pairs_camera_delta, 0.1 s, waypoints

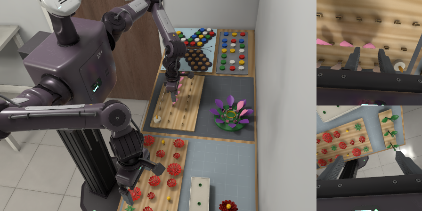R -58 233 907, 11 67 73, -40 70 -59, 110. L 84 -47 1537, 11 68 73, -23 73 -65, 38. Base. Camera 1191, -11 -67 -73

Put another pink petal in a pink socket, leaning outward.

R: position x=+0 y=+0 z=+0 rotation rx=+0.0 ry=+0.1 rz=+0.0 | L: position x=+0 y=+4 z=+5 | base forward=+0 left=+0 turn_left=+0.0
